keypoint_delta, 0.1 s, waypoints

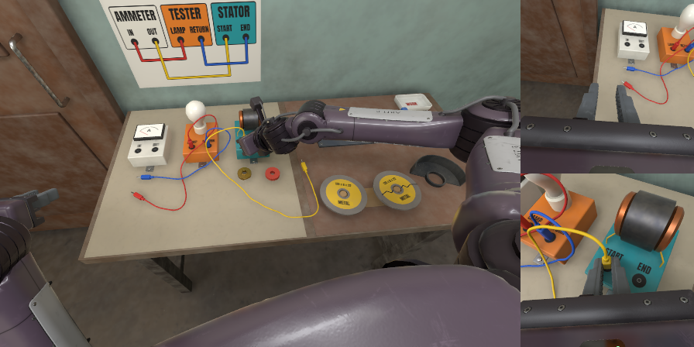R -42 530 505, -43 69 58, 80 0 60, 11. L -407 391 230, -8 64 76, 99 -1 11, 24. Base. Head -21 54. Camera 597, 0 81 59, 100 0 0

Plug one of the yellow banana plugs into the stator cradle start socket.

R499501502491501491512501507 L501500501499501499499500500 B500500500
